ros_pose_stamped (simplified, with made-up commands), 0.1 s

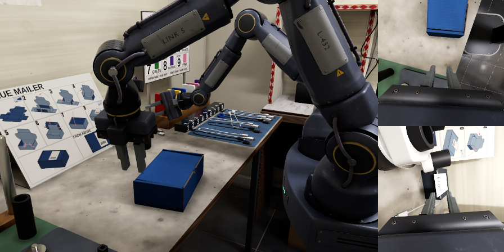R 702 -325 114, 94 0 -35, 35 -11 93, 27. L 502 258 177, -1 -21 -98, -100 2 1, 26. Base. Camera 233 802 469, 25 -91 -33, -96 -27 1
right_pose: {position: {x: 0.7024, y: -0.3247, z: 0.1138}, orientation: {x: 0.614, y: 0.548, z: 0.423, w: 0.380}}
right_gripper: {position: 0.0267}
left_pose: {position: {x: 0.5020, y: 0.2579, z: 0.1765}, orientation: {x: 0.697, y: -0.709, z: 0.071, w: 0.077}}
left_gripper: {position: 0.0261}
base: {forward: 0.0000, left: 0.0000, turn_left: 0.000}

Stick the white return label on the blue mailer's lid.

right_pose: {position: {x: 0.7320, y: -0.3204, z: 0.0923}, orientation: {x: 0.584, y: 0.570, z: 0.441, w: 0.373}}
left_pose: {position: {x: 0.5022, y: 0.2576, z: 0.1765}, orientation: {x: 0.697, y: -0.709, z: 0.071, w: 0.077}}
base: {forward: 0.0000, left: -0.0001, turn_left: 0.000}
